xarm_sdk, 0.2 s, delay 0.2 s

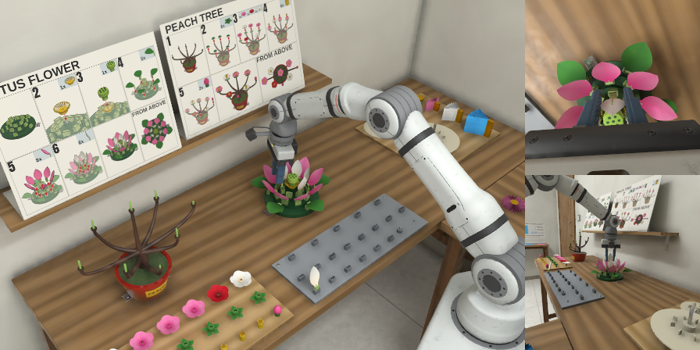R 715 -193 90, 4 5 -100, 71 -70 -1, 31. Camera 59 990 1188, 40 -67 -63, -86 -52 1
arm.set_servo_cartesian([714.5, -192.7, 89.7, -179.5, -3.8, 45.3])
arm.set_gripper_position(240)

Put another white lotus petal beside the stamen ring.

arm.set_servo_cartesian([715.1, -192.9, 83.4, -178.9, -3.4, 45.2])
arm.set_gripper_position(220)
